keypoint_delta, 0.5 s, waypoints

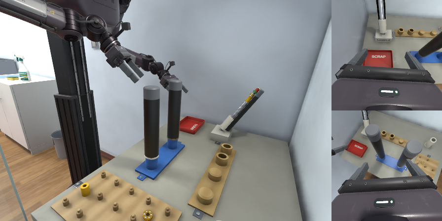R -101 91 613, 67 74 -1, -1 0 -100, 110. L 90 217 899, 67 58 -46, -57 0 -82, 110. Base. Camera 420, 1 34 94, 100 -3 0

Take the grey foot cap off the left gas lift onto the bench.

R555496533491523474436528480 L500500500 B500500500
